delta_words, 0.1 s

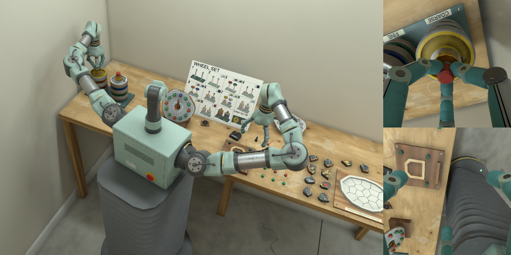R 399 1097 1102, -1 100 0, -67 0 -74, 110, tips 0 -63 147, 54 31 147, -54 31 147. L -427 1221 1686, -1 100 1, -98 -1 20, 14, tips 0 13 145, 14 -7 145, -14 -8 146. Base. Camera 1409, 7 70 71, 100 -10 0

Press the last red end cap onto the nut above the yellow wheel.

R away 1 tipaway 0 open 1t500499500i501500500m500501500 L down 15 near 1 tipnear 1 close 14t500479487i474514482m527516480 B500500500
